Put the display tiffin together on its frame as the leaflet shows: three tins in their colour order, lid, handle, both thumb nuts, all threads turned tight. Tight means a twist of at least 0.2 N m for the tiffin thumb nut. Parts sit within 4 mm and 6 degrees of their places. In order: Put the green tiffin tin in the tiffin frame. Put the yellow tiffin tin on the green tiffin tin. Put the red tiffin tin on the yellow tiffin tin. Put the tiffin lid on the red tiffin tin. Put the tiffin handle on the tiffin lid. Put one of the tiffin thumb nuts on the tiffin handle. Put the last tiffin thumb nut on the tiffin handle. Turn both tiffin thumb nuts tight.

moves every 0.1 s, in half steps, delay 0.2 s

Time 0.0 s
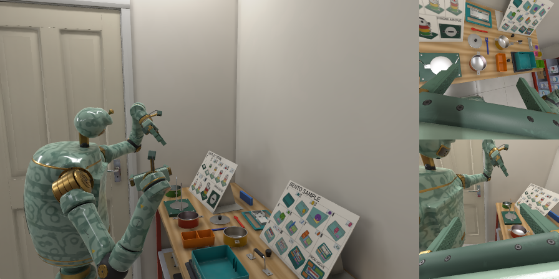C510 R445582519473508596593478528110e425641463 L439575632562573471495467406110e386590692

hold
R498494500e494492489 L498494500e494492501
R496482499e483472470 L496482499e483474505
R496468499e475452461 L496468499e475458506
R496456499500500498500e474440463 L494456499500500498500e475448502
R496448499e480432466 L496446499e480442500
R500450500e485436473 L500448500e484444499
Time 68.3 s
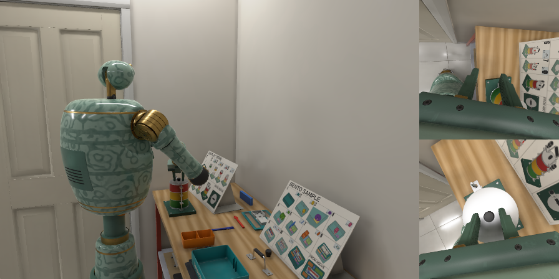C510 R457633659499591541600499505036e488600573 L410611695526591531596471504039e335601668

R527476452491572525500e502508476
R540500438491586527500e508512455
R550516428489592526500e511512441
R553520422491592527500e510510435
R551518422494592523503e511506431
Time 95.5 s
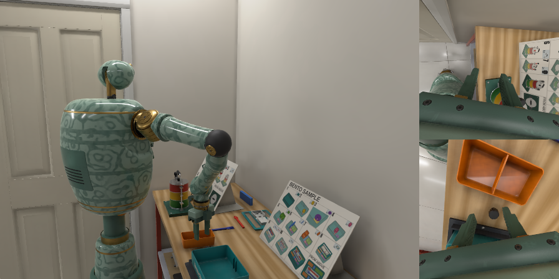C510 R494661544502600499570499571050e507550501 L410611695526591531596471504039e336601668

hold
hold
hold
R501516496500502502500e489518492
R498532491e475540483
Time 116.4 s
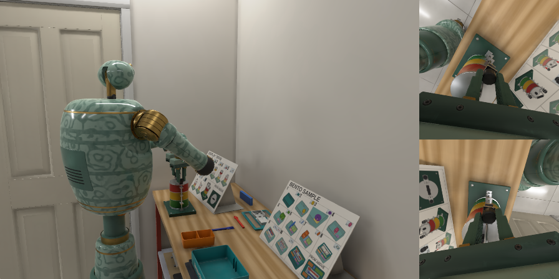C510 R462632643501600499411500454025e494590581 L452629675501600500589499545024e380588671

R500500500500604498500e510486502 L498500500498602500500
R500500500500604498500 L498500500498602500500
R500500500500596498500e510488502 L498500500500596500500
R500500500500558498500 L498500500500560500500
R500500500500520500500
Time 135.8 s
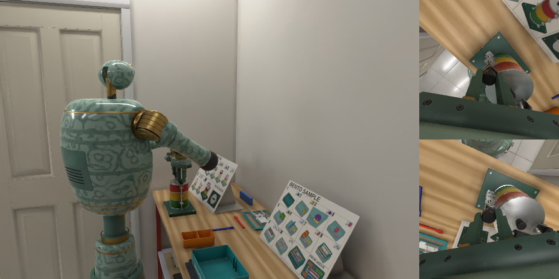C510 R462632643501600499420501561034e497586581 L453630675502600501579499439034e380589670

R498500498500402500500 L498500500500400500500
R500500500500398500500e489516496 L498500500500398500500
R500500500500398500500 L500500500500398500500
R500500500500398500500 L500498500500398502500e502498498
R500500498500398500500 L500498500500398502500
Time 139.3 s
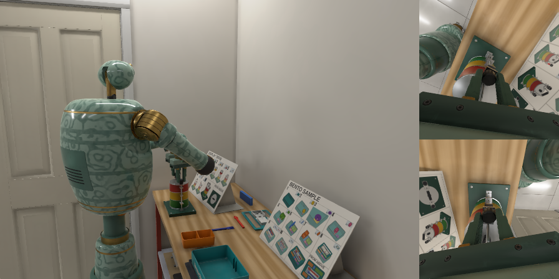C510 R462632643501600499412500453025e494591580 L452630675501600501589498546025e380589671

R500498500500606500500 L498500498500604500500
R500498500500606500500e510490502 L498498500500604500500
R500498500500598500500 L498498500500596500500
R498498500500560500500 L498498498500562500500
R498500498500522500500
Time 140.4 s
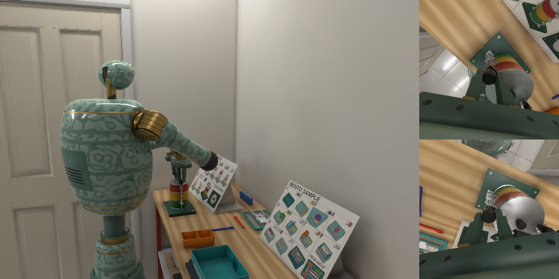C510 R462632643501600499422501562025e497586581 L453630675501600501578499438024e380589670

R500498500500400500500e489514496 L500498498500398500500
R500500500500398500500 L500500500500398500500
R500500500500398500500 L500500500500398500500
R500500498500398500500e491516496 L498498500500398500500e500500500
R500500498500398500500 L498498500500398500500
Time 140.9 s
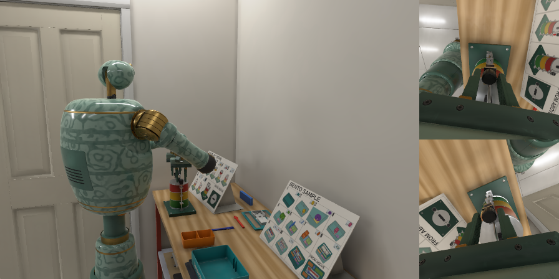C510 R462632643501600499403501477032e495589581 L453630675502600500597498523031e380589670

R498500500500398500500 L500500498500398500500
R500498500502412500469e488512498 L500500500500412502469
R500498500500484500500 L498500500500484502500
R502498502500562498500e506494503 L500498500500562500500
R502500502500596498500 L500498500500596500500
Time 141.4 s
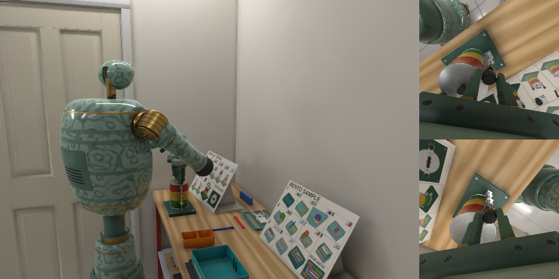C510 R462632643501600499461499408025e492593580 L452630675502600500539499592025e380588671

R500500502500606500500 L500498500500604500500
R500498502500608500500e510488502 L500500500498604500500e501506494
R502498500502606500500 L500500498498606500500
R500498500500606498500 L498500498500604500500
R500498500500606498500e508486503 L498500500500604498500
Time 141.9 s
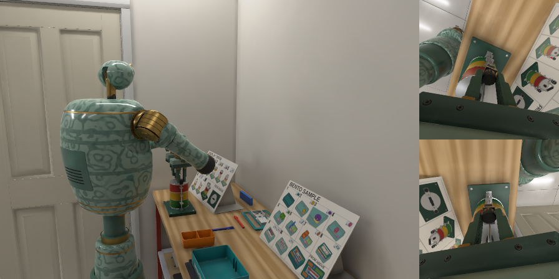C510 R462632643501600499404501472026e495590581 L453630675501600500596499527025e380589670

R500498500500604500500 L498500500500604498500
R498500498500596500500 L498498500500596500500
R498500498500560500500 L498498498500562500500
R498498500500522500500
R498498500 L498498500500504500500
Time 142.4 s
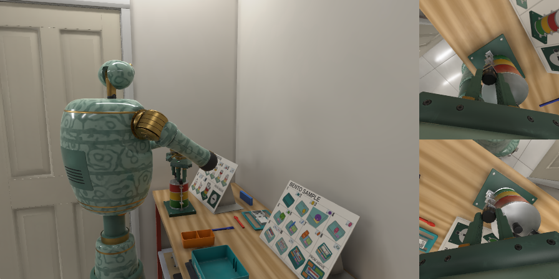C510 R462632643501600499419502559025e498586581 L453630675501600500581499441025e380589670

hold
R498498500500502500513 L498498500500494500510
Re496508499 L498498500500458500507e501504496
L498498500500418500500
L500500498500400500500
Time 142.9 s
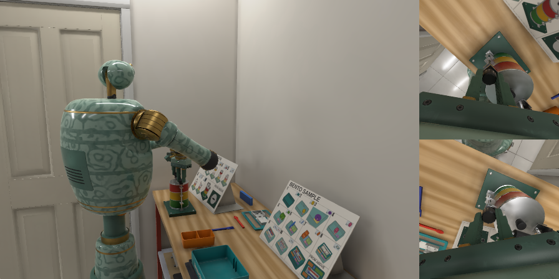C510 R462632643501600499422502562025e497586581 L452630675502600500582499443034e380589670

R498496500 L500500500502398500500
R500474500 L500500500500398502500e502500500
R502448498502500498500 L498498500500398500500
R507440495509500498500 L498498498500398500500
R514444490515500497500 L500498500500398500500
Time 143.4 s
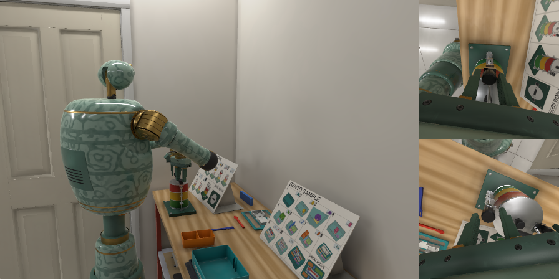C510 R462628643501600499422501563038e499583583 L452630675502600500595498532031e380589671

R521460488523500494500 L500500500500398502500e502498498
R527474487530500491500 L500500498500412502469
R527480487532500492500 L500500498500484500500
R525480488530500491500e509524441 L498498500500562500500
R520484489524500492500 L498498500500598500500
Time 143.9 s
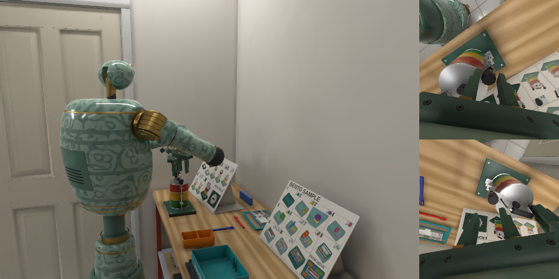C510 R467616641507598520422493562038e506581572 L453630675501600500538499592025e380588671

R514490492517500495500 L500500500500604500500
R507494497 L500500498500604500500
L498500500500604500500e499508494
L498500500498606500500
L498500498498606500500
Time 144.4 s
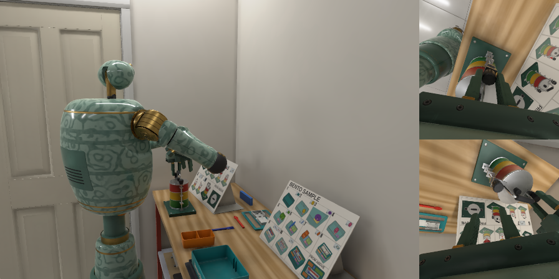C510 R471613639511593536421486560038e507584564 L453630675501600501596499528025e380589670

L498498498500604500500
L498498500500596498500
L498498500500562500500
hold
L498500500500504500500
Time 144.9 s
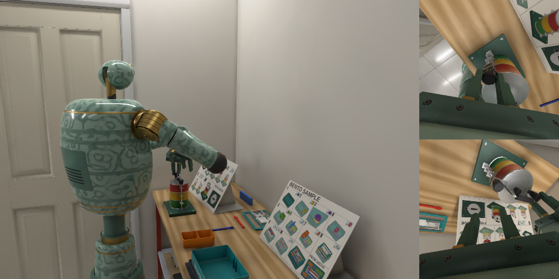C510 R471613639511593536421486560038e507584564 L453630675502600500581499441025e380589670

hold
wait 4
R498500498
hold
hold
hold
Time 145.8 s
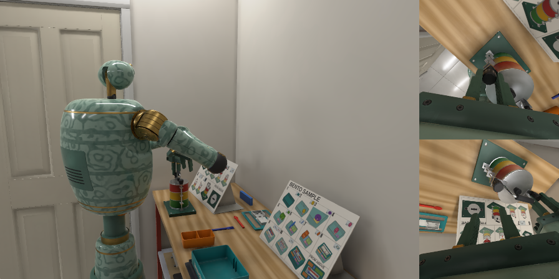C510 R471613639511593536421486560038e507584564 L453630675502600500578499437024e380589670

L498500500500458500510
L498500500500414500507e500502498
L500498500500398500500
R500500500 L500498498500396500500
L500498500500396500500
L500498500500398500500e502500500
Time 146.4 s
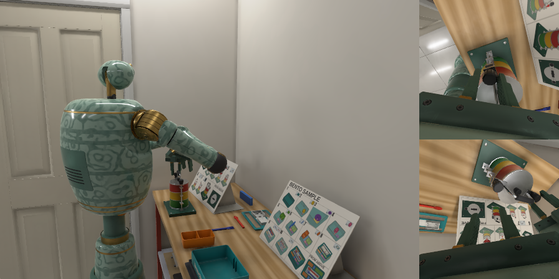C510 R471613639511593536421486560038e507584564 L452630675502600500599498484031e380589670

L500500500500398502500
L500500500500398502500
L500498500502398500500
L498500500500412500469e498502500
L498500500500484500500
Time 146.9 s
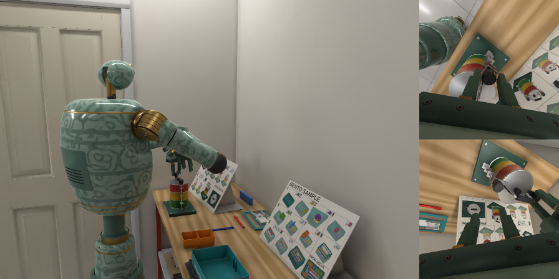C510 R471614639511593536421486560038e507584564 L453630675501600500568499573031e380588671

L498500498500562500500
L500498500500598500500
L500498498500604500500
L500498498500604500500
L500498498500606500500e501506494
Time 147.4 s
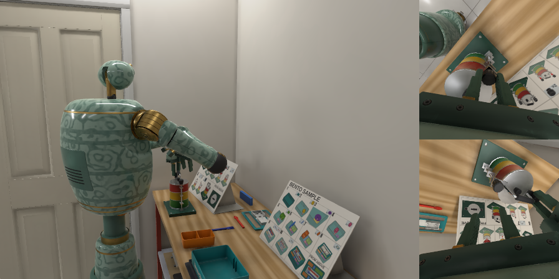C510 R471614639511593536421486560038e507584564 L452630675501600500578499562025e380588671

L498500500500604500500
L498500498498604500500
L498500500498604500500
L498500500500596500500
L498498500500562500500
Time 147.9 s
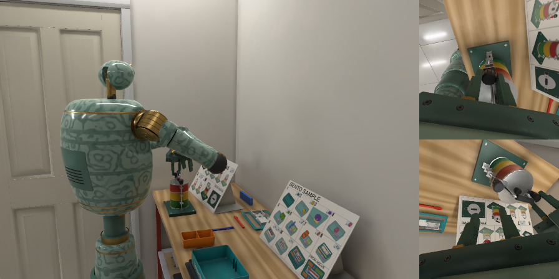C510 R471614639511593536421486560038e507584564 L453630675501600500598499479025e380589670

hold
hold
hold
L498498500500502500514
hold
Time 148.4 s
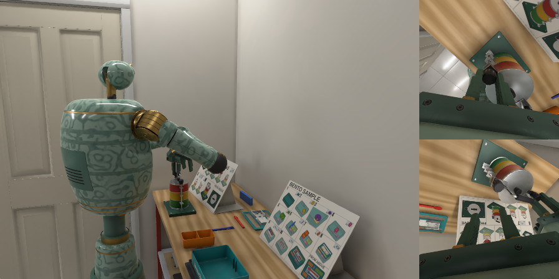C510 R471614639511593536421486560038e507584564 L453630675501600500578499438024e380589670

hold
L500500500
L500486500
L500462500e505486507
L497444506503500496500
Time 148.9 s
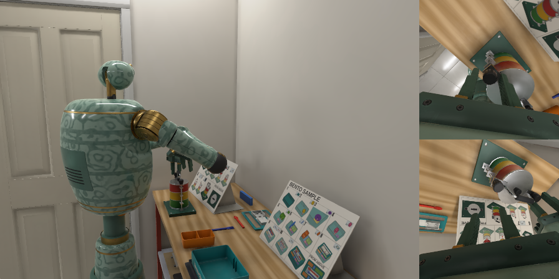C510 R471614639511593536421486560038e507585564 L452630675501600500578499437038e380588671

L490440512508500491500
L482448523513498484500
L473466534516498479500
L467478537517500475500
L467480537519500475500e435532502
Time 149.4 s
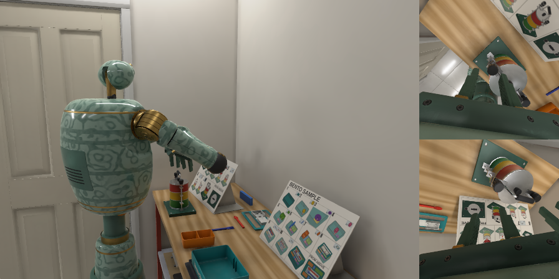C510 R471614639511593536421486560038e507584564 L450616679511599507578496437038e373586676

L472484531516500479500
L481488525511500486500
L489492516508500491500
hold
hold
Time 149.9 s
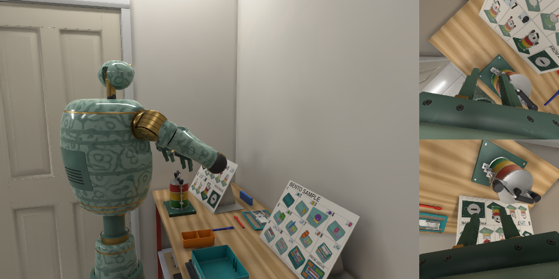C510 R471613639511593536421486560038e507584564 L442611687530593521577490437038e359592677

hold
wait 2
L498498498
L499498496
hold
hold
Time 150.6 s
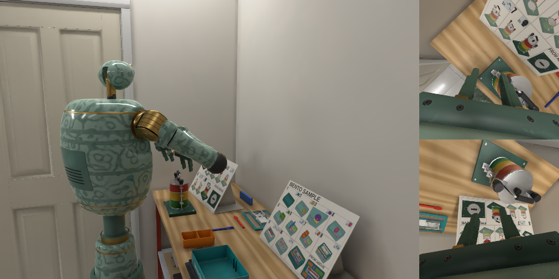C510 R471614639511593536421486560038e507584564 L442611687530593522576490436038e359592677

hold
hold
hold
hold
hold
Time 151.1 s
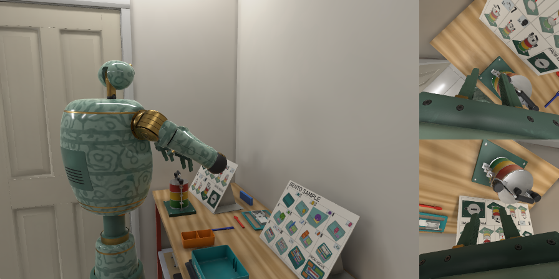C510 R471614639511593536421486560038e507584564 L442611687530593522576490436038e359592677

hold
hold
hold
hold
hold
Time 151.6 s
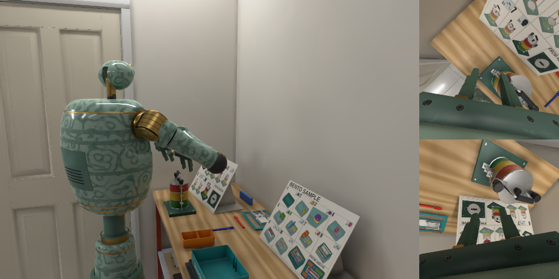C510 R471614639511593536421486560038e507584564 L442611687530593522576490436038e359592677

done
